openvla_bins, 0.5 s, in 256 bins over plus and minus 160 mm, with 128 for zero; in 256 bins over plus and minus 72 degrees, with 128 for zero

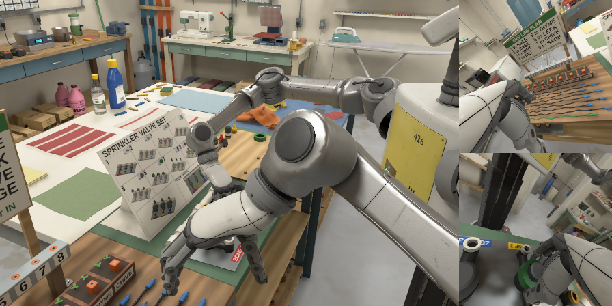R -17 166 1132, -1 89 46, 55 38 -74, 54, tips 13 14 134, 28 83 136, 8 84 135, -11 46 60. L -16 170 517, 0 89 46, 100 -1 3, 104, tips 9 10 133, 25 -112 135, 7 -113 135, -11 -113 131. Base. Camera 1567, 1 -89 -46

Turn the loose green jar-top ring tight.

128 128 128 128 128 128 165 128 124 128 127 135 128 127 136 128 128 128 132 128 128 128 128 128 128 255 128 128 128 128 128 128 128 128 128 128 128 128 128 128 128
